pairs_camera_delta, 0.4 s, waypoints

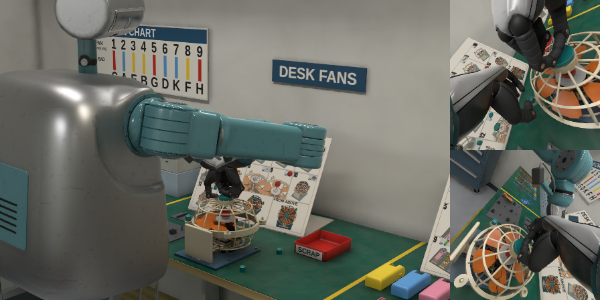R 5 125 1753, -2 97 24, -54 -21 81, 0, tips 18 40 106, 20 49 107, 7 44 63. L -4 142 1856, -1 97 23, -99 2 -14, 14, tips 17 -27 106, 17 -68 107, 6 -44 74. Base. Camera 1478, 1 -97 -23

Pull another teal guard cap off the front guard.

R: position x=+0 y=+13 z=+1 rotation rx=-0.9 ry=+0.1 rz=-0.5 thumb thumb_x=+3 thumb_y=+19 thumb_z=-13 index index_x=+4 index_y=-17 index_z=-13 middle middle_x=+0 middle_y=+1 middle_z=-1 | L: position x=+1 y=+20 z=+8 rotation rx=-0.1 ry=+0.0 rz=+0.0 grip=+1 thumb thumb_x=+0 thumb_y=+0 thumb_z=+0 index index_x=-1 index_y=+0 index_z=+0 middle middle_x=+0 middle_y=+0 middle_z=+0 | base forward=+0 left=+0 turn_left=+0.0
